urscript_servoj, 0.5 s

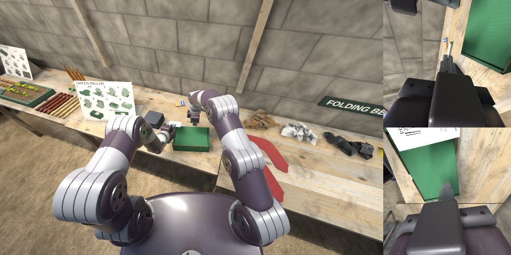R joints -19 60 -2 68 -2 49 -67, 580 -20 980, 7 0 -100, 100 -5 7, 0. L joints -4 8 75 82 -14 -51 -85, 544 112 1002, 88 -25 -41, -40 9 -91, 0. Torso joints 781. Base. Head 0 51. Camera 18 0 1651, 62 0 -78, 0 -100 0
servoj([-0.3249, 1.0493, -0.0333, 1.1936, -0.0358, 0.8606, -1.1699]) # right
rq_move(255) # right
servoj([-0.0737, 0.1351, 1.3085, 1.4354, -0.2408, -0.8935, -1.4843]) # left
rq_move(255) # left
set_torso([0.781])
set_base([0.000, 0.000, 0.0000])
set_head([0.0010, 0.8986])

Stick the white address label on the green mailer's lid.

servoj([-0.3248, 1.0483, -0.0328, 1.1951, -0.0354, 0.8583, -1.1700]) # right
servoj([-0.4932, 0.3660, 1.4539, 1.2192, 0.2399, -1.2840, -1.5732]) # left
set_base([0.000, 0.000, 0.0001])
set_head([-0.0011, 0.8989])
